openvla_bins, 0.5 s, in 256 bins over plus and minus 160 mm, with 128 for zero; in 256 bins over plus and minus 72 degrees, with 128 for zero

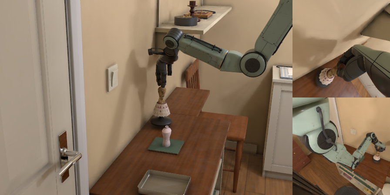R 76 -68 1764, -1 95 31, -15 -31 94, 8, tips 19 42 147, 31 70 149, 8 69 149, -13 52 67. Camera 713, 1 -95 -32

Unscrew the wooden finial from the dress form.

135 129 126 128 128 128 0 128 128 128 128 128 128 128 128 128 128 128 128
